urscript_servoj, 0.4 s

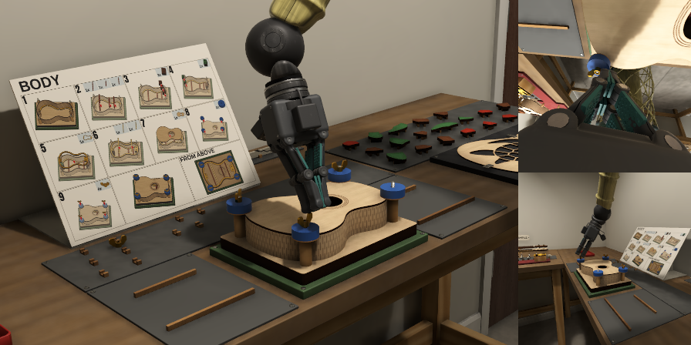R joints 133 13 32 119 -15 -43 62, 518 4 1010, -42 23 -88, -47 -88 -1, 0. Torso joints 711. Base. Camera -67 938 1437, 56 -76 -33, -82 -58 -4
servoj([2.3151, 0.2271, 0.5625, 2.0736, -0.2630, -0.7571, 1.0755])
rq_move(255)
set_torso([0.711])
set_base([0.000, 0.000, 0.0000])

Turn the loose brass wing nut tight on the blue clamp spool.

servoj([2.3217, 0.2049, 0.5867, 2.1148, -0.2604, -0.7180, 1.1131])
set_torso([0.710])
set_base([0.000, 0.000, -0.0004])
